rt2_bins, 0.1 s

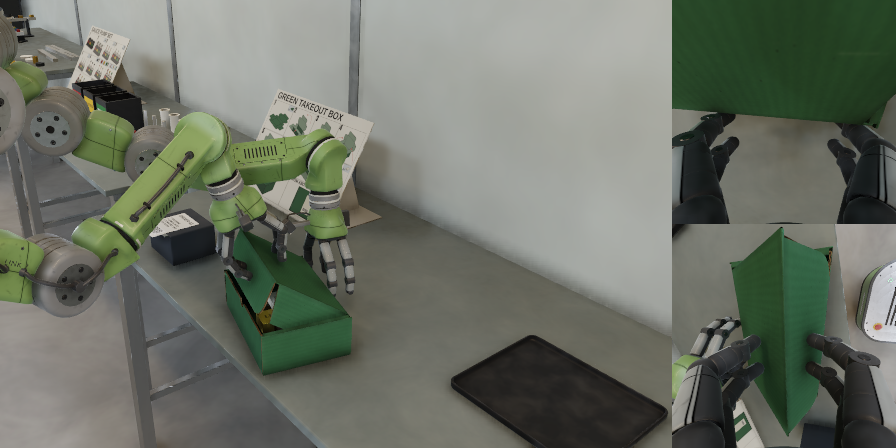R 483 -17 959, 35 0 -94, -94 1 -35, 51, tips 18 -33 147, 18 34 147, -18 34 146, -18 -33 146. L 634 31 863, -1 -16 -99, 1 99 -16, 110, tips 18 63 147, 18 -63 146, -18 -63 147, -18 63 147. Base. Camera 182 -1025 1522, 37 83 -42, 92 -40 1

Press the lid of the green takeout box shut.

0 127 128 120 128 116 128 154 128 128 128 128 128 128 128 128 128 128 128 128 128 128 128 128 128 128 33 128 128 128 128 128 128 128 128 128 128 128 128 128 128 128
